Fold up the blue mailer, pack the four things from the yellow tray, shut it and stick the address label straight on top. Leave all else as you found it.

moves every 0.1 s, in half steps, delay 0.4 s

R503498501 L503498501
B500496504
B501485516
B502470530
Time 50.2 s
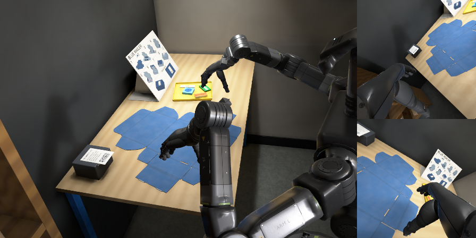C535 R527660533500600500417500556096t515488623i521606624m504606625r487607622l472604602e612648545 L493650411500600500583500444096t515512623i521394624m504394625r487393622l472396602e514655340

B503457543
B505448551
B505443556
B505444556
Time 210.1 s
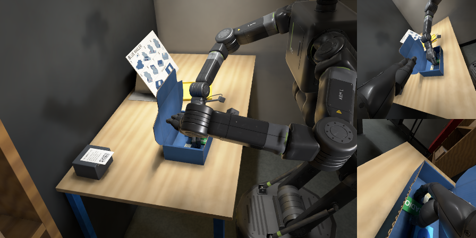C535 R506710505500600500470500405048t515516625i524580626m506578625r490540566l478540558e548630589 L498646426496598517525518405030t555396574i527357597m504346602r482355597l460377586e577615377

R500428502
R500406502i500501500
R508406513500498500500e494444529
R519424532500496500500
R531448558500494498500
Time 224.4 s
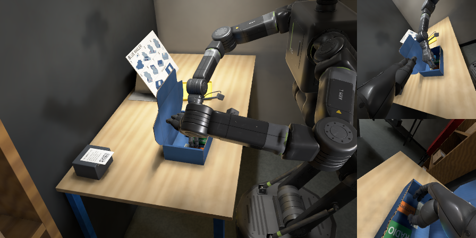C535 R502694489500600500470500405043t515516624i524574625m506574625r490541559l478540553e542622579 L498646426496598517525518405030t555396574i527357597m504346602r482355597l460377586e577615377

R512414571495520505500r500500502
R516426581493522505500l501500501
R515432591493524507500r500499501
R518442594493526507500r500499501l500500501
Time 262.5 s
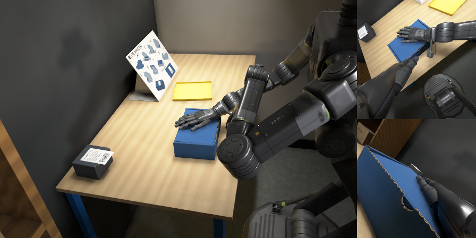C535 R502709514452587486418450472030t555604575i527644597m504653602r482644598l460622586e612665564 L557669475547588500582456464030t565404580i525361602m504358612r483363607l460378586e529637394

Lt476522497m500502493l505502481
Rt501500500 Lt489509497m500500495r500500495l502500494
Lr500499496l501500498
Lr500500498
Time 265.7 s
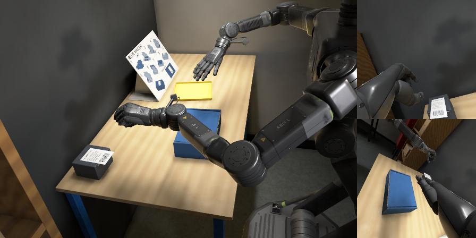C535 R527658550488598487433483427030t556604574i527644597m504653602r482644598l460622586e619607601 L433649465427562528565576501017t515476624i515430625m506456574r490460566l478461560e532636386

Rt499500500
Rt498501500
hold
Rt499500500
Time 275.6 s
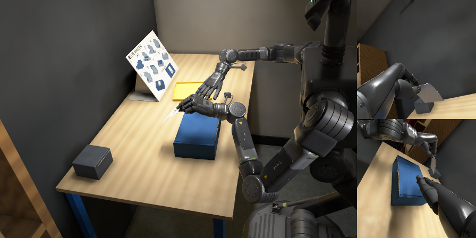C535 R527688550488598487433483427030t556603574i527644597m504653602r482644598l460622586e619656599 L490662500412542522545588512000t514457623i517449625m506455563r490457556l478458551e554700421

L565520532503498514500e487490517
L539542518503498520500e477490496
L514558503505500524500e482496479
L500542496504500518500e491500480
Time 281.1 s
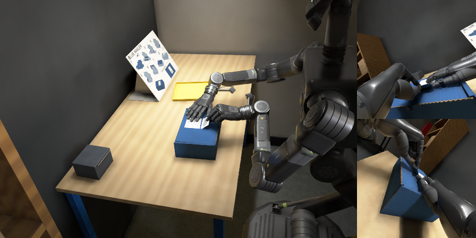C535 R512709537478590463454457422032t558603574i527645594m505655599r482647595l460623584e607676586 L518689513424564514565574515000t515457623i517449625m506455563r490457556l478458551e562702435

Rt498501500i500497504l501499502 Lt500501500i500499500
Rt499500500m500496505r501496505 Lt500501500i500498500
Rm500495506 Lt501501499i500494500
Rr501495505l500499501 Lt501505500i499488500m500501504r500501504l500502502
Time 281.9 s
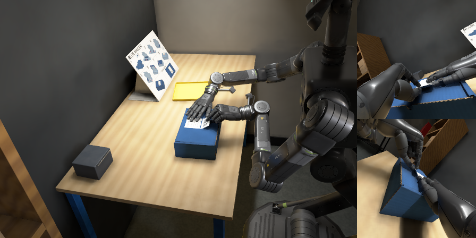C535 R512709537477590463454457423030t554604575i527644596m505655600r483646596l461623585e607676586 L518689513425564514566574515000t514462624i517446626m506455563r490457556l478458551e562702435

Ri500497503m499494506 Li500501500r500500502l500500502
Rt502499500l500499501 Lm500500502r500500502l500500502
Rm500494506r500495505 Lt502503501m500500502r500500502
Ri499497503m500494507l500500499 Lm500500502r500500502
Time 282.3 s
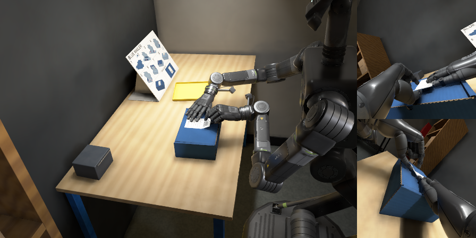C535 R512709537477590463454456423030t554604575i527644596m504654601r482646596l460623585e607676586 L518689512424564514566574515005t514468624i516439626m506457569r490459562l479461557e562702435

Rr500495505l500500499 Lt502503502m500500502
Ri499497504r500495506l500499500 L504494499m500500502e494496502
Rt500501500 L508490497m500499502e486492503
Rl500500501 L519486495t502502501e481488505
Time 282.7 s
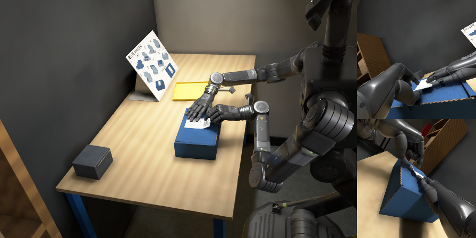C535 R512708537477590463454456423030t556604574i527644596m504654601r482645597l460623585e607676586 L518689512424564514566574515005t514468623i516439626m506457571r490459565l479461559e562702435

Ri500497503l500501499 L527486492t500497500e477488506
Rt495502500m500493507l500501500 L531490491t499496499e479488508
Rt493503500 L531494491e491494505
Rt495502500l500499501 L519496495
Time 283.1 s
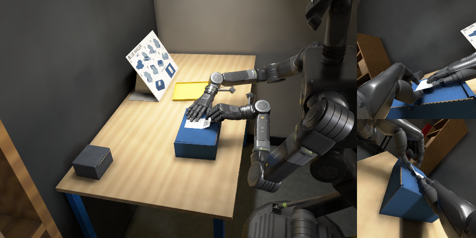C535 R512708537477590463454456423030t557603574i527644597m504654601r482645597l460622585e607676586 L519688512425564514566574515007t516471625i516439626m506457574r490459565l479461559e560701435

Rt501500500
Rl500500499 L499500498
Rm500493507l500500499
Rt501499500
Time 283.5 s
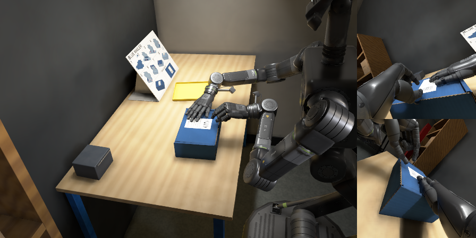C535 R512708537477590463454456423028t552605574i527643597m504653602r482645597l460624585e607676586 L526686511424564514566574515004t516467625i516439626m506456574r490459565l479461559e557699436

hold
Rt502499500m500493508l500500501
Rt500500501r501494506 L498500501
hold
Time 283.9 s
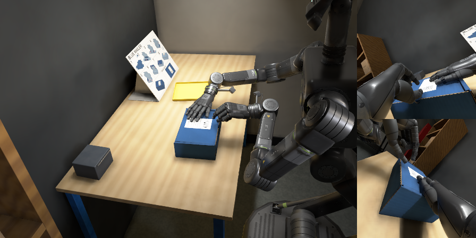C535 R512708537477590463454456423029t554605574i527643597m504653602r482645597l460623585e607676586 L526686511425564514566574515004t515467624i516439626m506456574r490459566l479461559e557699436

Rt501500500
hold
hold
Rt499500500 L480488458495506487500e511516462
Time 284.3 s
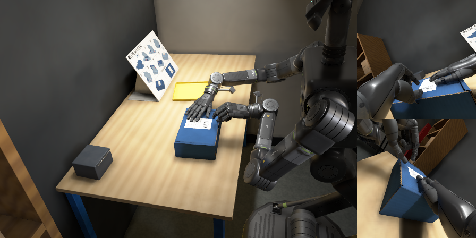C535 R512708537477590463454456423029t555604575i527643597m504654602r482645598l460623585e607676586 L526686511425564514566574515004t515467624i516439626m506456574r490459566l479461559e557699436

Rt499500500 L462480420491510476500e523528430
L453486413489510476500e512520423
Rm499493507 L457498435492508484500
Rr500495505 L470512464
L486524490499502496500
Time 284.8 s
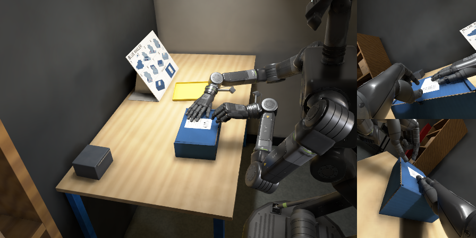C535 R512708537477590462454456423029t555604574i527643597m505654602r483645597l460623585e607676586 L524685506429569514570570512004t515467624i516439626m506456574r490459566l479461559e558700433

Rt499501500 L494532500
R502514499i499498503r500495506 L496530500
R498512490507498495500t500501500 L497518499
R495512481507496495500
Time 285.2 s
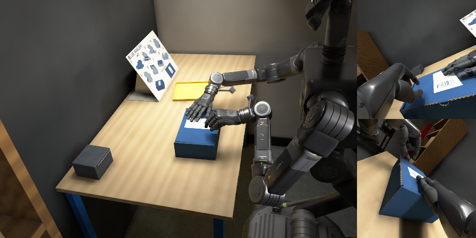C535 R512708537477590463454456423029t555604574i527643597m504653602r482645598l460623586e607676586 L517686494437577514578563505004t515467624i516439626m506456574r490459566l479461559e559702420

R492512473506496493500i500497503 L496506500t499504501
R491512471506496493500t500500501i501498502r501496504 Lt499505502
R504512475506496493500t498501501i501497503m501494506 Lt499507502
R516512481t499500500i501499501m502495506e503492508
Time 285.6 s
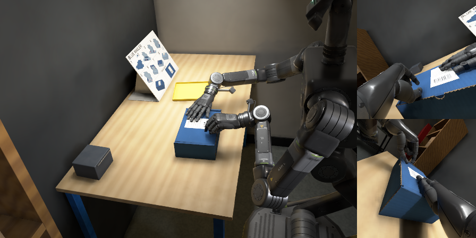C535 R512708536476590463455456422029t556604574i526643598m503653603r482644598l460623586e606676586 L517690495438577514578562505000t516463623i516439626m506456574r490459566l479461559e560703418

R529512485t499500500r502497503 Lt498509502
R532512488m503495505
R534510489i501499501m503495505 Lt498510502
R535510491m504495505r503497504 Lt498511502
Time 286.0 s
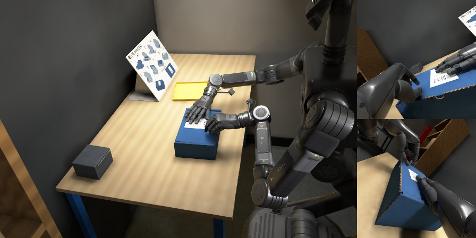C535 R511708532477590462456455422029t556604575i526642598m502652603r481644599l460623586e605677584 L517690495438577514578562505000t516462623i516439626m506456574r490459566l479461559e560703417

R535510491 Lt497511502
R533510492i501499501r503497504 Lt497512503
R523510494505496496500m503495506r502497503 Lt497512503
Rr502496504 Lt497513503
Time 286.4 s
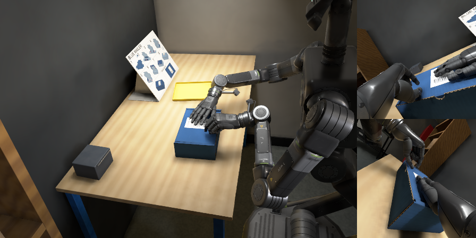C535 R517708529478590462456456422029t555604575i526643597m503653602r481644598l460623586e609676586 L516690495438577514578562505000t516463623i516439626m506456574r490459566l479461559e560703417

Ri501498501 Lt497514502
Rm503496504r502496504
Lt497515502
R504498499i500498502r501497504 L497496499t496521502i499495500
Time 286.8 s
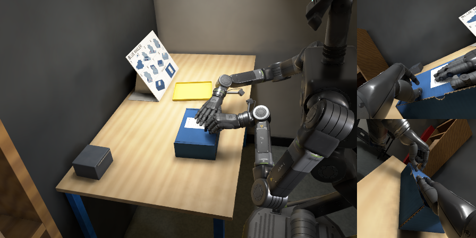C535 R522708528478590463456457421030t555604575i527644597m504654602r483645597l460623585e614675588 L516690495437577515578563505001t516463624i516439626m506456574r490459566l479461559e560703418

R504478499m503494506 L497478499t496529501i499489500
R504456500 L492456495500502500500t497535499i499485500e478488515
R507434506504502499500i500500501m500498502r500499500 L484438487500504500500t499536496i500483500e467482508
R514424520503506497500i500501500m498504496r499502497 L469432469500512500500t501520497i500483500
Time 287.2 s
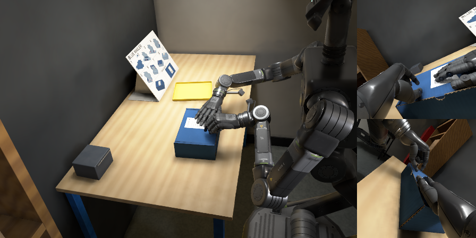C535 R522709528478590462456457421030t555604575i527643596m504654602r483645597l460623585e614675588 L516690495437577515578563505001t516464624i516439626m506456574r490459566l479461559e560703418

R525426538505508496500i500502499m497505495 L457440446500520500500t502504500i500483500
R535434553507512495500 L450454427501526502500t502495502i500488500
R541442566507516495500r499501499 L446464418501530502500e469460362
R545454571506518493500 L445474414500532500500t500497501
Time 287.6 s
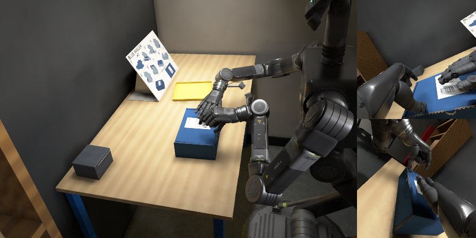C535 R523698530480591464455459421026t555604575i527642598m507649607r484642601l460623586e614671591 L514680493438577516578562503051t513504623i515421626m506456574r490459566l479461559e556701420

R547462576506518493500e572428527 L444480412500534500500
R547470576506518493500e572422521 L447486413500534500500t500499500
R546476579506518493500 L445490414500532500500
R545480577507518495500 L444492412502532499500
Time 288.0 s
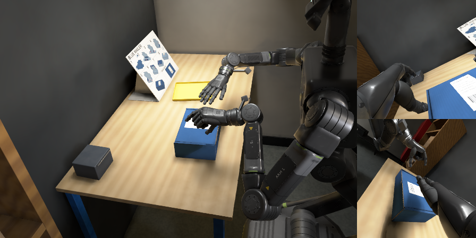C535 R531686542479593471446464424030t555604575i527643597m504653602r482645598l460623586e622660598 L503671479442577527577563488056t515502624i515406626m506456574r490459566l479461559e549695400

R546486579509518495500 L442496411502534499500
R537490561507514495500 L455496429502526499500
R517494530 L476498464502512499500
R503498508501502497500
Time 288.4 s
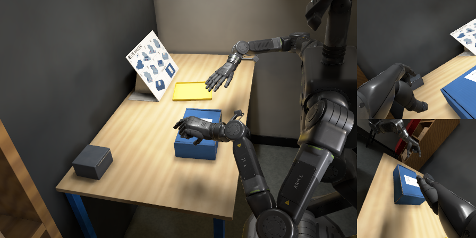C535 R540680559480595477435470431030t555604575i527643597m504653602r482645598l460623586e638645602 L491669462450577540572562469055t515501624i515406626m506456574r490459566l479461559e551677366

R498500501
hold
L499500498
hold
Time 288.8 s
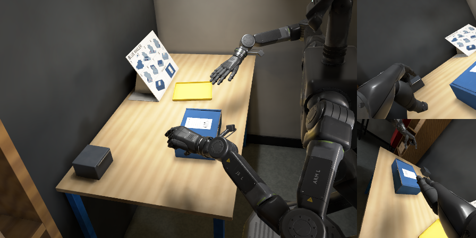C535 R547678569480596482429473435030t555604575i527643597m504653602r482645598l460623586e647630602 L485668450457577547567563460055t515501624i515406626m506456574r490459566l479461559e557656348

hold
hold
hold
hold
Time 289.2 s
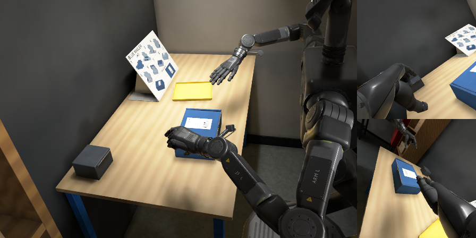C535 R547678569481597483428474435030t555604575i527643597m504653602r482645598l460623586e647630602 L484668450457577547567563460055t515501624i515406626m506456574r490459566l479461559e557657348

hold
hold
hold
hold
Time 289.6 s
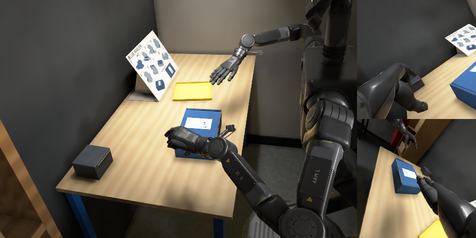C535 R547678569481597483428474435030t555604575i527643597m504653602r482645598l460623586e647630602 L484668450457577547567563460055t515501624i515406626m506456574r490459566l479461559e557656348

hold
hold
hold
hold
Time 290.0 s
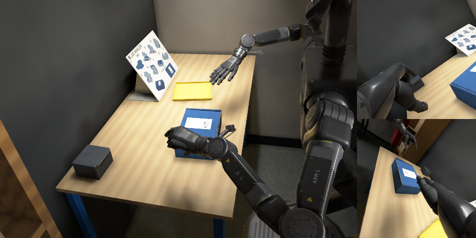C535 R547678569481597483428474435030t555604575i527643597m504653602r482645598l460623586e647630602 L484668450457577547567563460055t515501624i515406626m506456574r490459566l479461559e557656348

done
